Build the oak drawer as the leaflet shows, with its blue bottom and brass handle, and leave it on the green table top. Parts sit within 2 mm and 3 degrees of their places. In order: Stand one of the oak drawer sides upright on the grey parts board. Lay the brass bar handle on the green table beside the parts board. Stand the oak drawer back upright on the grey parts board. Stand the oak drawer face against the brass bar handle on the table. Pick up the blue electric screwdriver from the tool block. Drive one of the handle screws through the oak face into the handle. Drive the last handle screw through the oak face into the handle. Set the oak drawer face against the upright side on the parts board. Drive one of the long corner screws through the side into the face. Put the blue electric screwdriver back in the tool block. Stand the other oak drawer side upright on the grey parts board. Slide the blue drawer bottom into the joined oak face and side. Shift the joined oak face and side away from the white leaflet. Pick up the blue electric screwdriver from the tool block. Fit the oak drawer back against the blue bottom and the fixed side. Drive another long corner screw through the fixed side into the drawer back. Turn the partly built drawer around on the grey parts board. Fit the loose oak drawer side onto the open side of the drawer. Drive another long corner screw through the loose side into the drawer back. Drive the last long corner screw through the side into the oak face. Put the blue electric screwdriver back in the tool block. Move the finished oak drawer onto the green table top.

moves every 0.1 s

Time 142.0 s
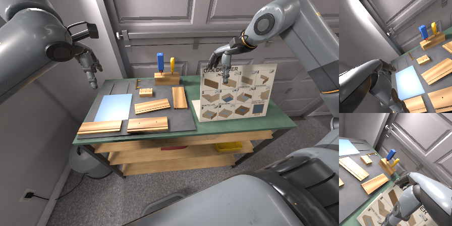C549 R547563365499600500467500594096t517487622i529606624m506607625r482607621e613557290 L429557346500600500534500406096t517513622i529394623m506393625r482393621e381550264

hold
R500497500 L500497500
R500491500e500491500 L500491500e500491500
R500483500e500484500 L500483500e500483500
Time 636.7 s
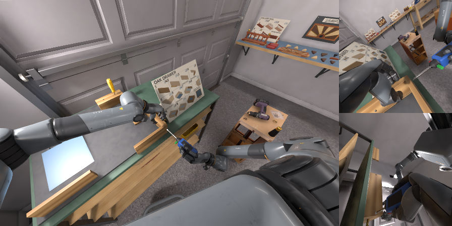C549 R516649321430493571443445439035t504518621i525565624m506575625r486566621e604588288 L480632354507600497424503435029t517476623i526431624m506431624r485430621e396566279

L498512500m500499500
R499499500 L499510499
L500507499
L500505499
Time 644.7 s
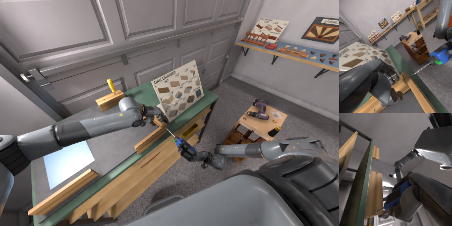C548 R514650325431492572443445439036t513519622i526569624m506574624r486563620e602590292 L478636356508600502425508435029t517477623i526431625m506432624r485430621e394569279

Li500495501m500475505
Lm500475505
Rr500498500
hold
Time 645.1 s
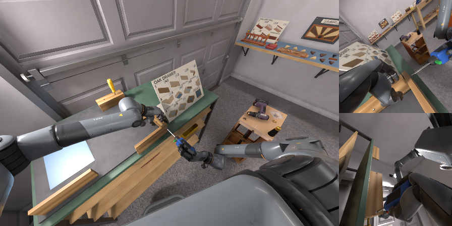C548 R515650325431492572443445439036t513519622i526569624m506574624r486563621e602590292 L477636356508600503425508435031t517477623i526429625m506429625r485430621e394569279

R491500513
Rr500502500 Li500498500
R491500514
Lm500481504
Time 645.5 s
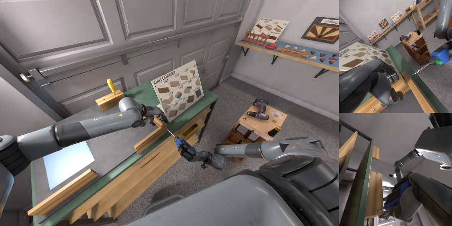C548 R514650325431492572443445439036t513519622i526569624m506574624r486564620e602590292 L477636356508600503425508435033t517477623i526428625m506427625r485430621e394570279

R491500514r500497499
Li500500501m500482505
Li500501500m500484505
Lm500485505
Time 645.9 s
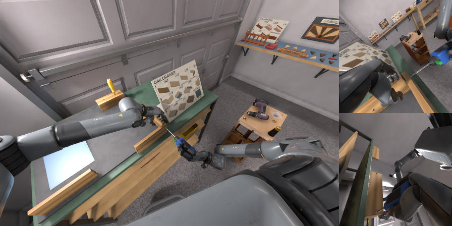C548 R514650325431492572443445439036t513519622i526569624m506574624r486563620e602590292 L477636356508600503425508435034t517477623i526429625m506425625r485430621e394570279

Lm500487505
Lm500488505
Li500501500m500489505
R490500514 Lm500490505
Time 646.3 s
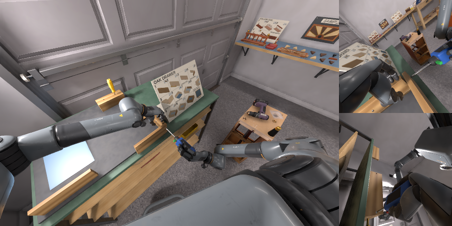C548 R514650325431492572443445439036t513519622i526569624m506574624r486563620e602590292 L478636356508600503425509435033t517477623i526430625m506425625r485430621e394570279

Lm500491505
R490500514 Lm500492505
Lm500493505
R489500514
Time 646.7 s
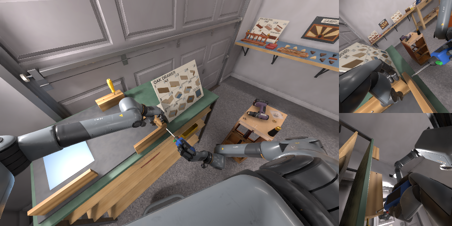C548 R514650325431492572443445439036t513519622i526569624m506574624r486563620e602590292 L478636356508600504425509435032t517477623i526430625m506426625r485430621e394570279

Lm500494505
Lm500494505
Lm500495505
Lm500494506
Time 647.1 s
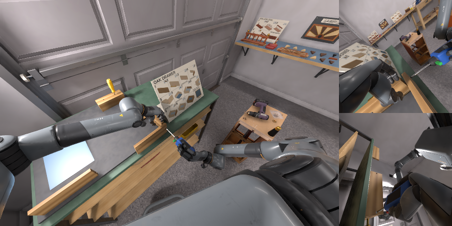C548 R514650325431491572443445439036t513519622i526569624m506574624r486563620e601590292 L478636356508600503424508435031t517477623i526431625m506429624r485430621e394570279

Lm500494506
hold
R490499515 Li500498500
hold
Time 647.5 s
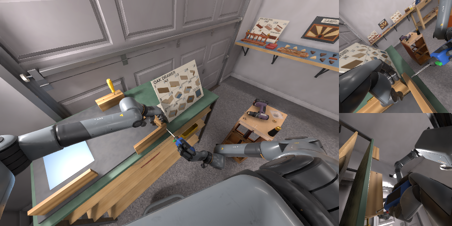C548 R514650325430492571444445438036t513519622i526569624m506574624r486563620e601590292 L478636356508600503424508435029t517477623i526430625m506432624r485430621e394570279

R489500515
Lm500490505
Lm500489505
Lm500488506
